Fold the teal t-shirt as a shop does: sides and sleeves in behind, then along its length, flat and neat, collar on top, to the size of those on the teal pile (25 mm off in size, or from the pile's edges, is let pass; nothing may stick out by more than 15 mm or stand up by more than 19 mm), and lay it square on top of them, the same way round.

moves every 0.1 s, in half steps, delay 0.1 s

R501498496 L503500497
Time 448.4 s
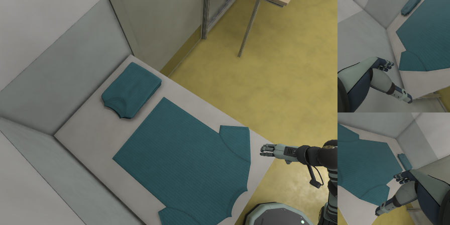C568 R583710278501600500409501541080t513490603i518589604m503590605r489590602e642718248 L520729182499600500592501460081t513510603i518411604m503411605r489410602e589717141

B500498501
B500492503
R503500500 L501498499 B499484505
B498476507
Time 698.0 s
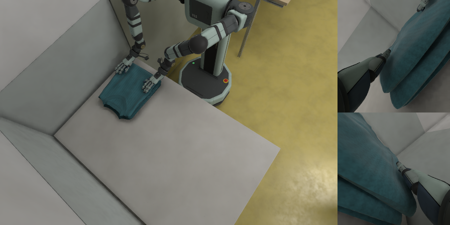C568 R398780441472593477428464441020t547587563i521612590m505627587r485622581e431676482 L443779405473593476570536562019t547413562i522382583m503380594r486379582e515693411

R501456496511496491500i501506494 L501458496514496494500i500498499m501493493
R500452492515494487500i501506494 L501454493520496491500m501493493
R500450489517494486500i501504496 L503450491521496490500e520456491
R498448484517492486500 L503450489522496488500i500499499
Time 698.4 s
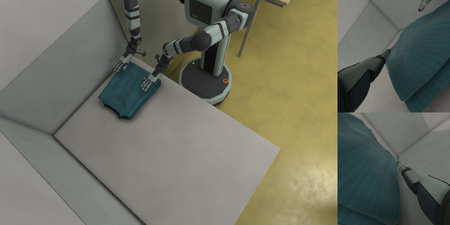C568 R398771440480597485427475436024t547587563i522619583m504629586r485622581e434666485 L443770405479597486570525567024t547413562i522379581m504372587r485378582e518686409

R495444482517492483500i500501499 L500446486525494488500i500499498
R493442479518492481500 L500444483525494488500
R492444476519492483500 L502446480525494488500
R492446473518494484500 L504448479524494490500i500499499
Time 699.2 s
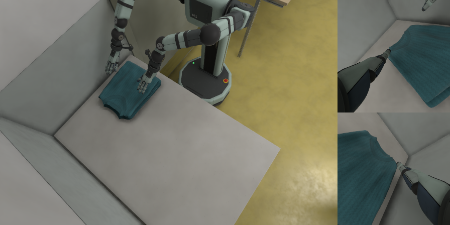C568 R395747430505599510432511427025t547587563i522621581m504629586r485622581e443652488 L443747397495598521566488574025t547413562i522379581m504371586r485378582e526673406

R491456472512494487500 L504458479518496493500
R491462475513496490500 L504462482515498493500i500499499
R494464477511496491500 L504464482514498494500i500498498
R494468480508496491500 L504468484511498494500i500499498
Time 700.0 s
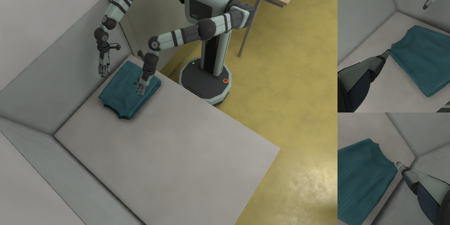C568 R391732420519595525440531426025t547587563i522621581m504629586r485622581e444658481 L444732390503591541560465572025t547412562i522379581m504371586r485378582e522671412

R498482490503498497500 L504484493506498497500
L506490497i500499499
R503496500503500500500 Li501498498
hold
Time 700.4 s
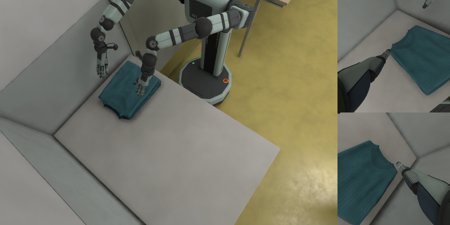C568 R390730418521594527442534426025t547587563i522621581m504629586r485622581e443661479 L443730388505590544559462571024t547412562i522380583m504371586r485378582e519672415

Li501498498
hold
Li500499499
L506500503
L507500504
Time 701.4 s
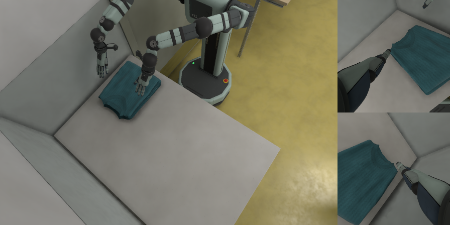C568 R390729418521594528442535427025t547587563i522621581m504629586r485622581e443661478 L444730388505590544559462572025t547412562i523379581m504371586r485378582e519672415

Lt517543527i497517516m500517513r502510509
Lt497566538i496525518m500528516r504521516
Lt460578533i497524515m500528513r503523515
Lt451561517i498516508m500520507r502516509
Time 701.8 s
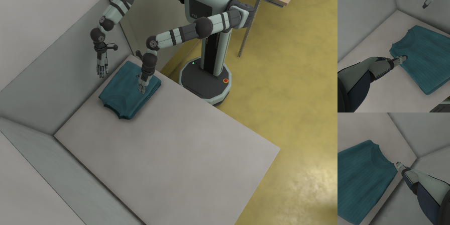C568 R390729418521594528442535427025t547587563i522621581m504629586r485622581e443661478 L444730388505590544559462572052t560461594i519401600m504393601r488393594e519672415

Lt462535504m500513503r501513506
Lt482516497r501508503
Lt493506498
Lt497503499
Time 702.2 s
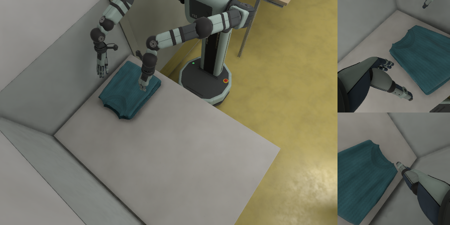C568 R390729418521594528442535427025t547587563i522621581m504629586r485622581e443661478 L444730388505590544559462571081t515509604i518411604m504410605r489409602e519672415

Rt503498501i500498502m500499500
Rt517482511i498491510m500494506r501498503
Rt517457527i497484515m500481514r502492509
Rt498434538i496477518m499473515r503481516
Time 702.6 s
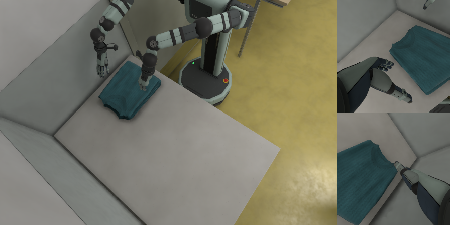C568 R390729418521594528442535427029t556579567i521616587m504625589r485621583e443661478 L444730388505590544559462572081t513510603i518411604m504410605r489410602e519672415

Rt460422533i497477514m499471512r504474517
Rt451439517i498483509m500480507r503481511
Rt462464503m500488503r502488505
Rt482484497i500497501r500493502
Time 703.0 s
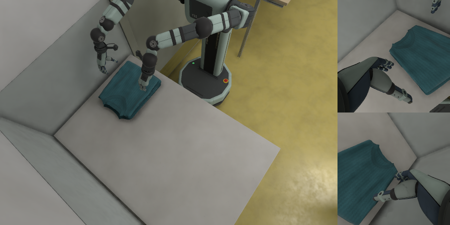C568 R390729418521594528442535427080t524499606i518591603m503594605r489596601e443661478 L444730388505590544559462572081t513510603i518411604m504410605r489410602e519672415

Rt493494498r500495501
R507496504 L510500501
R513494507 L517496502
R520492508499500501500i500503499 L526492505499500501500
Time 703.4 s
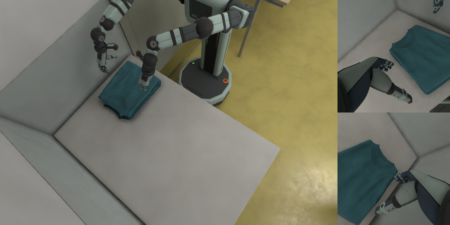C568 R391729419521594528442535427080t513490603i518586605m503590605r489590602e443661478 L444730388505590544559462571081t513510603i518411604m504410605r489410602e520672415

R527490512 L533490506497500503500
R534484516 L543486508496500501500
R541482520497500500500 L553482509494500500500
R549478524 L562480510493502502500e563478463
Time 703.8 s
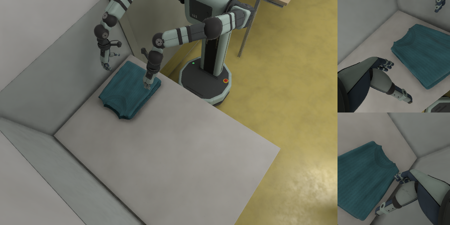C568 R396727421520594527441534426080t513490603i518588605m503590605r489590602e446655481 L452727390504591541559464572081t513510603i518411604m504410606r489410602e528666409

R556476529499500501500 L568476510493502502500e569482463
R559476529499500501500 L572474511493500502500e569480472
R559476529 L572476511493500502500e570478479
R553476529499500501500 L567478511493500502500
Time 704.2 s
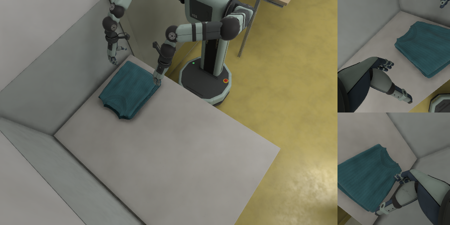C568 R408722427520595525441532426080t513490603i518588605m503590605r489590602e453644489 L466723392503593536560470574081t513510603i518411604m504410606r489410602e544661401

R547478526 L561478512494500500500
R540484522 L551482510497502500500
R531488516499500499500 L538486506497502500500
R523490511 L528490505497500500500
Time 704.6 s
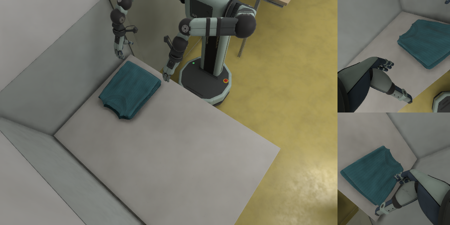C568 R418718432519595524441531426080t513490603i518588605m503590605r489590602e459637495 L478718393502595532561473575081t513511603i518411604m504410606r489410602e557657399

R516492510 L521494504
R511494508 L513496504
hold
L501498501
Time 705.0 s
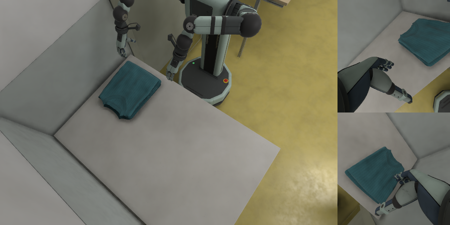C568 R421717434520595524441531425080t513490603i518588605m503590605r489590602e462635498 L482717394502595531561474575081t513511603i518411604m504410606r489410602e562656398

hold
hold
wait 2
R500500503 L500498503
hold
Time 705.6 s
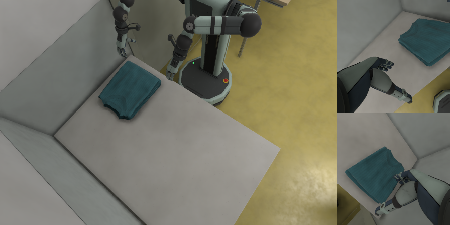C568 R421717434520595524441531425080t513490603i518588605m503590605r489590602e462635498 L482717394502595531561474575081t513511603i518411604m504410606r489410602e562656398

L499498501
hold
hold
hold
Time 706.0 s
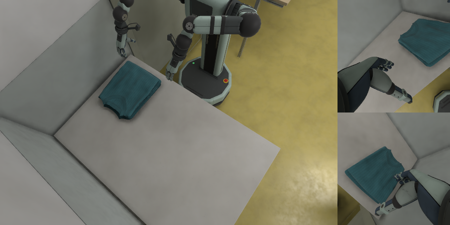C568 R420717434520595524441531425080t513490603i518588605m503590605r489590602e461635498 L481717394502595532561474575081t513511603i518411604m504410606r489410602e562656398

hold
hold
hold
hold
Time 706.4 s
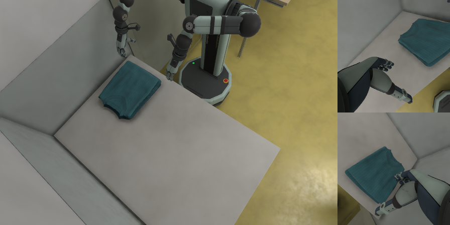C568 R420717434520595524441531426080t513490603i518588605m503590605r489590602e461635498 L482717394502595531561474575081t513511603i518411604m504410606r489410602e562656398

hold
hold
hold
hold
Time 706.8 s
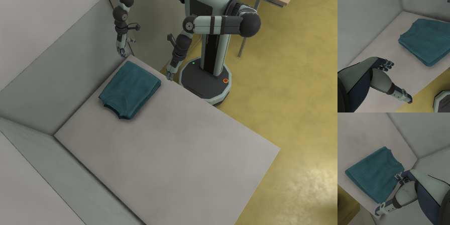C568 R420717434520595524441531426080t513490603i518588605m503590605r489590602e461635498 L482717394502595531561474575081t513511603i518411604m504410606r489410602e562656398

done
